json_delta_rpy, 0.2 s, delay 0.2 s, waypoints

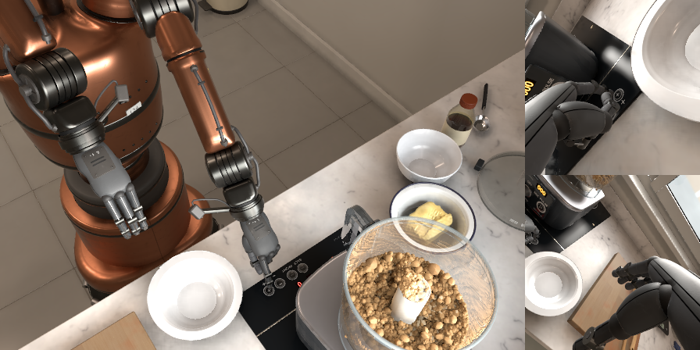R 585 -107 265, 0 0 -100, 100 0 0, 81, tips 13 -10 103, 18 89 104, 3 90 105, -11 90 102. L 684 72 24, 0 0 -100, -100 0 0, 0, tips 28 -66 80, 24 -92 101, 4 -34 54, -8 -31 49. Camera 1076 -184 939, -49 34 -80, 58 82 -1

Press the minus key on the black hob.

{"right": {"position": {"x": -0.2, "y": -0.1, "z": 0.1}}, "left": {"position": {"x": 0.2, "y": 22.9, "z": -5.7}, "rotation": {"roll": 0.0, "pitch": -0.2, "yaw": 0.0}, "thumb": {"thumb_x": -0.1, "thumb_y": 0.1, "thumb_z": 0.3}, "index": {"index_x": 0.1, "index_y": -0.1, "index_z": 0.0}, "middle": {"middle_x": 0.0, "middle_y": 0.0, "middle_z": -0.1}, "ring": {"ring_x": 0.0, "ring_y": -0.1, "ring_z": 0.9}}}
